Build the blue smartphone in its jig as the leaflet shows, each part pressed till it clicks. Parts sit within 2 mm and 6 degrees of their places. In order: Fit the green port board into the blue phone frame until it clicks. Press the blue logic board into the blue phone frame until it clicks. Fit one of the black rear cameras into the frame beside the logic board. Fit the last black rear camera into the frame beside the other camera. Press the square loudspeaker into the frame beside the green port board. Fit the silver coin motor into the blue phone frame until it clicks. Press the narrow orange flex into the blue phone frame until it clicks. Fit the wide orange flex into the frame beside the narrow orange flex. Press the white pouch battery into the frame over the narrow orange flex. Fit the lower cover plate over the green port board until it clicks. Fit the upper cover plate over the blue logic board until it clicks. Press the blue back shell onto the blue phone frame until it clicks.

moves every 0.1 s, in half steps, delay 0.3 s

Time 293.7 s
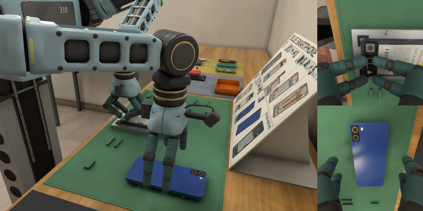C525 R506576344500600500467500405112t519434631i519566631m481566631r481434631e435512316 L477584404499600500595501468005t519510609i519489608m481489608r481511608e496489467

L498512501t500501501i500499501m500500501r500500501
L498514501r500501502
L498514501t500501501i500499501
L500516503
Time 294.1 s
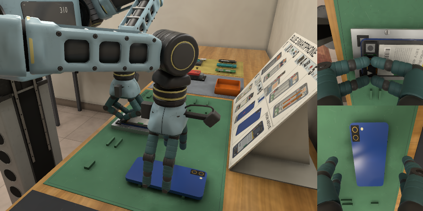C525 R506576344500600500467500405112t519434631i519566631m481566631r481434631e435512316 L477585404500600500595500468000t519508608i519492608m481492607r481509607e496489466

L500520503i500499502m500499502r500501502
L500524503t500502502
Lt500502503i500498503m500498503r500502503
hold
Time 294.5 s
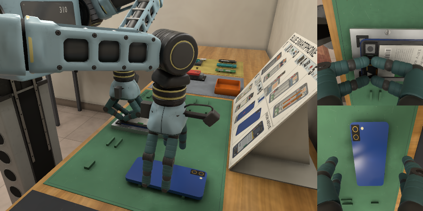C525 R505576345500600500467500405112t519434631i519566631m481566631r481434631e435512316 L477586404500600499595500468001t519509607i519491607m481491607r481509607e496489466

Li500498503m500498503r500502503
L498520501t500500501i500501500m500501500r500499500
L498512501t500499500i500503499m500503499r500497499
L498502501
L497488502
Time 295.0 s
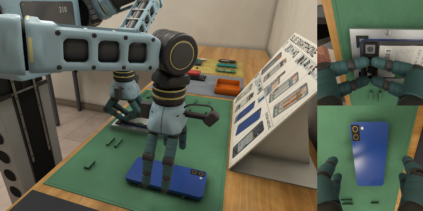C525 R505576345500600500467500405112t519434631i519566631m481566631r481434631e435512316 L477586404500600499595500468001t519509607i519491607m481491607r481509607e496490466

L495474504
L495464504t500502503i500497503m500497503r500503503
L497464502t500502502
L500476503
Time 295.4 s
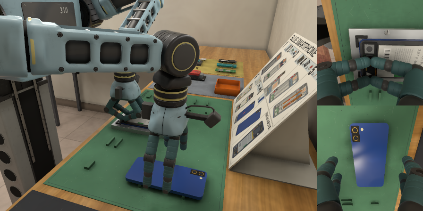C525 R506576344500600500467500405112t519434631i519566631m481566631r481434631e435512316 L477585404500600500595500468000t519508607i519493606m481493606r481507606e496490466

hold
hold
hold
L498500501
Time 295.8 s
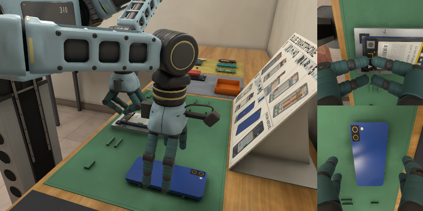C525 R505576344500600500467500405112t519434631i519566631m481566631r481434631e435512316 L477580404500600500595500468003t519510609i519491609m481491609r481509609e496487468

L500498503500498500500t500506500i500494500m500494500r500506500
L507492510500490500500t500516501i500483501m500483501r500517501
L520484523498478501500t500520505i500480505m500480505r500520505
L537480542496464505500
L552478563495454506500
L574482585496448508500
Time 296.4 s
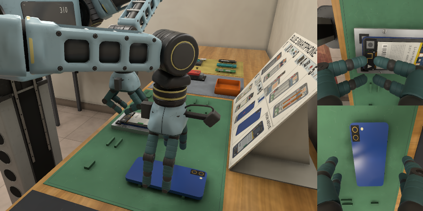C525 R506576344500600500467500405112t519434631i519566631m481566631r481434631e435512316 L478579404500600500595500470014t519516609i519485609m481485610r481515610e496486469

L587486600498448507500e496500618
L596494608499448508500e492516623
L599500608499448508500e491540624
L600508610499448508500e488566621
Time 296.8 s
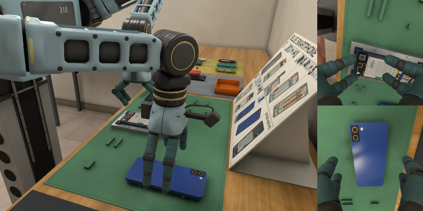C525 R506576344500600500467500405112t519434631i519566631m481566631r481434631e435512316 L485576412497600497600503491043t519530614i519471614m481470614r481530614e497485483

L596516608502448509500e485576606
L586522598502448509500e481564582
L570528583503448510500
L549528558503456508500
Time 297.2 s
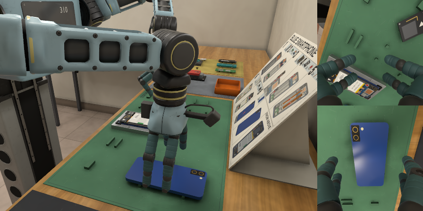C525 R506576344500600500467500405112t519434631i519566631m481566631r481434631e435512316 L504575433492599492596509527044t519530614i519470614m481470614r481530614e495491507

L530524537502464506500
L516514518502478503500e499516508
L506506508
hold
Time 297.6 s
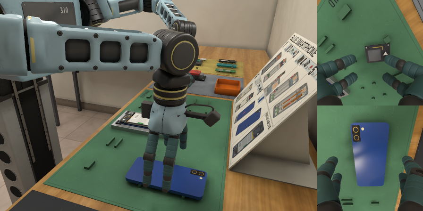C525 R506576345500600500467500405112t519434631i519566631m481566631r481434631e435512316 L517580448488599490582515555044t519530614i519470614m481470614r481530614e492500519

hold
hold
hold
hold
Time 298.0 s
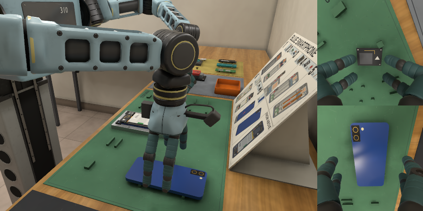C525 R506576345500600500467500405112t519434631i519566631m481566631r481434631e435512316 L520582451488599490576516563044t519530614i519470614m481470614r481530614e491502520

L496498498
hold
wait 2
L496514498
L495526496500498500500
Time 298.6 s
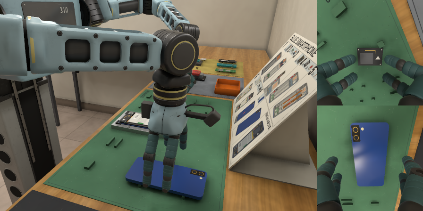C525 R506576345500600500467500405112t519434631i519566631m481566631r481434631e435512316 L519582450488599490576516563044t519530614i519470614m481470614r481530614e491502520

L495530496
L494526499
L494520499
L494514499
L496510498
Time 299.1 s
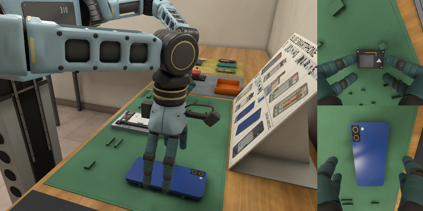C525 R506576345500600500467500405112t519434631i519566631m481566631r481434631e435512316 L519585450488599490576516563044t519530614i519470614m481470614r481530614e492503519

L499508498
hold
Lt500501501
L497504500r500501501
